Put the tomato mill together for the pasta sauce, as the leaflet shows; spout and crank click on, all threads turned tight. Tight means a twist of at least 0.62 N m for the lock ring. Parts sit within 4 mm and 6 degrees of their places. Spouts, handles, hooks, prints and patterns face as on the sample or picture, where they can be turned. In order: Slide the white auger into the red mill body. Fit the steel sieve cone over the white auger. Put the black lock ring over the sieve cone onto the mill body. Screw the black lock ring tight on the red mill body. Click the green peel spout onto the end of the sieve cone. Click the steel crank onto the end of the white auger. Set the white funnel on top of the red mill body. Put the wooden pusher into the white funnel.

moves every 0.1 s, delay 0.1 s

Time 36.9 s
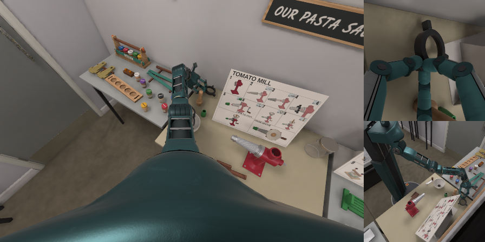C560 R535658397575566501534463414003t500488652i505503649m490506652e498609316

R500484500i493495495m517486487e500483501
R500480500i493495495m517486487e500480501
R500476500i494495495m517486487e500478500
R500473499t499515492i494495496m517486487e500478500
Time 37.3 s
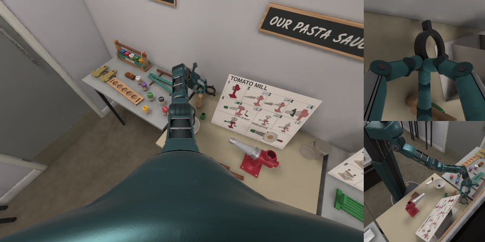C560 R535658397575566501534463414003t500488652i505503649m490506652e498609316

R500472499t499515492i494495496m517486487e500478500
R500476500t499515492i494495496m517486487e500477501
R500478500t499515492i494495496m517485487e500477501
R500478500t499515492i494495496m517485487e500478501
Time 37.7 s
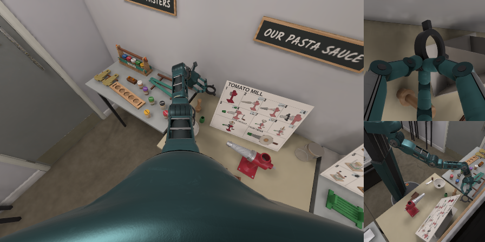C560 R535657397575567501534463414003t500488652i505503649m490506652e498610316

R500479500t499515492i494495496m517485487e500478501
R500479499t499515492i494495496m517485487e500478501
R500477499t499515492i494495496m517485487e500478500
R500478500t499515492i495495496m516485487e500478501
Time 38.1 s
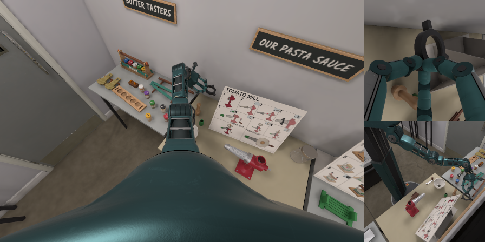C560 R535657397575567501534463414003t500488652i505503649m490506652e498610316

R500478500t499515491i495496496m516485487e500477501
R500477500t499515492i495496497m516485487e500478501
R500479500t499515492i495496497m516485487e500478501
R500479500t499516492i495496497m517484487e500478501
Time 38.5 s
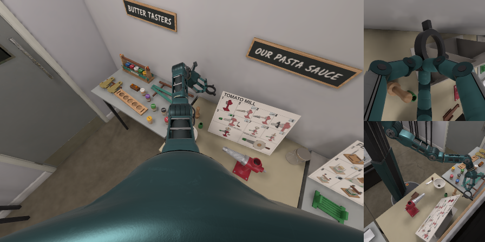C560 R535657397575567501534463414003t500488652i505503649m490506652e498610316

R500478499t499516491i495496496m517484486e500478501
R500477500t499516491i495496497m517484487e500478500
R500478500t499516491i496496497m517484487e500478501
R500478500t499516491i496496497m516484487e500478501
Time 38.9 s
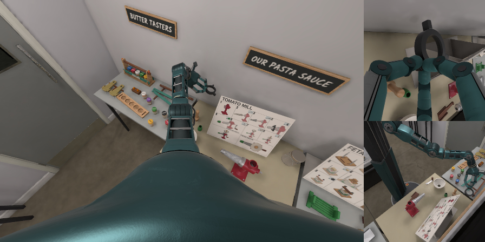C560 R535657397575567501534463414003t500488652i505503649m490506652e498610316

R500479499t499516491i496496498m516484487e500478501
R500478499t499516491i497497498m516484487e500478501
R500478500t499516491i497497498m516484487e500477501
R500477500t499515491i498497498m516484487e500477501
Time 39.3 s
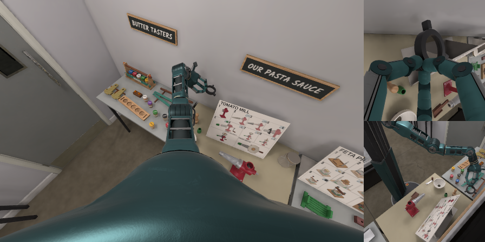C560 R535657397575567501534463414003t500488652i505503649m490506652e498610316

R500477500t499515491i498497498m516484487e500477501
R499477500t499515491i498497499m516484487e500477501
R500477500t499516491i497497499m516484487e500477501
R500479500t499517491i497496498m517483486e500478501
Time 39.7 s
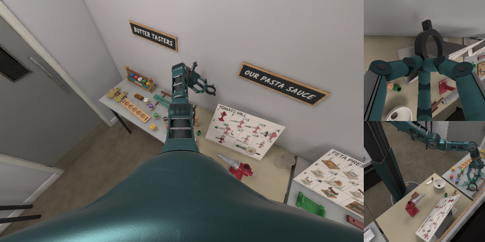C560 R535657397575567501534463414003t500488652i505503649m490506652e498610316

R500483499t499517491i497496498m517483486e500478501
R500486499t499517491i497497498m517483486e500480501
R500490500t499516490i498497498m516483486e500487502
R500494500t499516491i499497499m516483487e500495502
